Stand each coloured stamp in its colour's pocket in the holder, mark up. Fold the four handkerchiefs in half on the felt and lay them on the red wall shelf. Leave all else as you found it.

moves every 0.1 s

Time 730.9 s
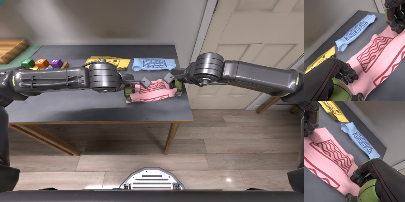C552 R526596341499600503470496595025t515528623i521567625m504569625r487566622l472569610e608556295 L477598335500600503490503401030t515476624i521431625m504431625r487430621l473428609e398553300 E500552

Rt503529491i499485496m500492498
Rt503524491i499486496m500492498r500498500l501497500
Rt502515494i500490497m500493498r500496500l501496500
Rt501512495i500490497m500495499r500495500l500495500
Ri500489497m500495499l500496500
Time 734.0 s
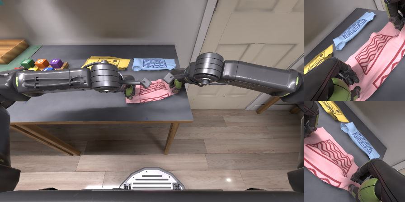C552 R526596341499600503470497595000t517545622i521559626m504557625r487551621l472553610e608556295 L477600335500600500490500401008t516461621i521440623m504436624r487438622l472436609e398554300 E500552

Lt500502501i500500501m500501501r500503500l500502500
L500501498t499504502l500502500
L500502498t499505502i500499501r500502500l500502500
Lr500502500l500502500
Lt500504501l500502500
Li500498501m500500501r500499500l501500500
Lt499505502i500497501r500497500l500497500
Lt499505502i500496501r500495500l500494500
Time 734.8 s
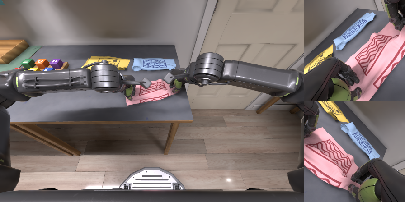C551 R526596341499600503470496595000t517545622i521559626m504557625r487551621l472553610e608556295 L477600336500600501490501400011t516465623i521441625m504437625r487441622l473439609e398554300 E500552

L499502498t499500502i500502501m500503501r500505500l500503500
Lt500499501m500504500r500505500
Lt500498501i500504500m500504500
L499502498t500496500i500507499m500505500r500505500l500506500
Lm500504500r500505500l500505500
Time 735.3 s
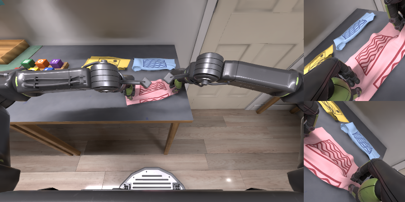C551 R526596341499600503470496595000t517545622i521559626m504557625r487551621l472553610e608556295 L477600335501600501490501401005t516463624i521443625m504441625r487445622l472443609e398554300 E500552

Lt499496500i500505500m500505500r500505500l500506500
Lt499495500i500504500m500505500r500506500l500506500
Lt499494500i500504500m500505500
L499502499t499493499i500505499m500506499
Lt500498499i500505499m500506500
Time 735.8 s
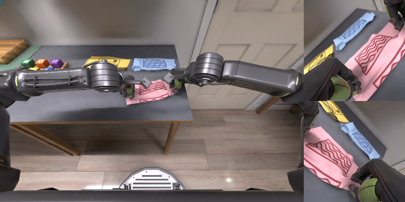C551 R526596341499600503470496595000t517545622i521559626m504557625r487551621l472553610e608556295 L477600335500600500490500401000t515460626i521449626m504447626r487452622l472451610e398554300 E500552

L499502500m500505500
L499501500t500492498m500500499
Lt501479493i499508497m500502498
L499502499t503468486i498514493m500505496
Lt504466483i498517492m501507496
